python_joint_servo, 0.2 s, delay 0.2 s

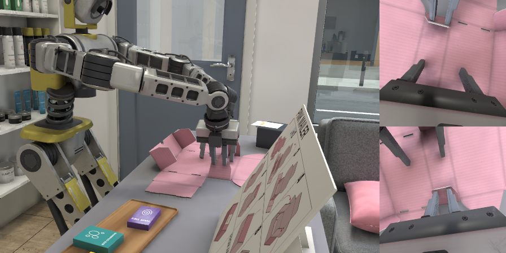R joints 86 36 -100 62 -69 68 -68, 571 -204 45, 4 34 -94, 100 -4 3, 20. L joints 80 0 -99 44 -63 56 -58, 547 -96 18, -2 -53 -85, -100 3 0, 85. Torso joints 364. Base. Camera 705 -1183 392, -22 94 -25, 97 23 3
right.servo_j([1.509, 0.625, -1.747, 1.078, -1.198, 1.188, -1.181])
right.gripper.move(0.020)
left.servo_j([1.393, -0.008, -1.734, 0.770, -1.095, 0.982, -1.012])
left.gripper.move(0.085)
torso.move(0.364)
base.move(0.000, 0.000, 0.000)

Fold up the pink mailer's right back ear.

right.servo_j([1.441, 0.572, -1.725, 0.987, -1.162, 1.175, -1.245])
left.servo_j([1.369, -0.035, -1.736, 0.721, -1.096, 0.982, -1.039])
torso.move(0.363)
